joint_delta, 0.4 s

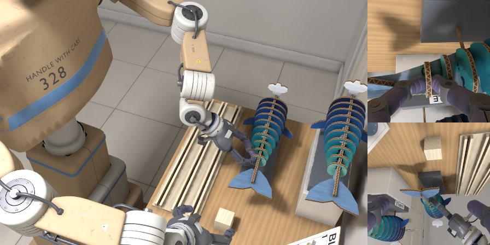R joints 80 25 -74 41 -71 29 -64, 543 -161 208, 11 74 -67, -99 15 0, 89, tips 0 -53 146, 0 53 146. L joints 77 0 -98 67 -69 -55 72, 563 120 128, 69 21 -69, -22 97 7, 2, tips 0 9 146, 0 -9 146. Torso joints 565. Base. Camera 679 -601 1007, -28 63 -73, 91 41 0

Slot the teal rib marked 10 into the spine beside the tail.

R500501501502500499500499t500500500i500500500 L500501499501501500500509t500505500i500496500 B500500500
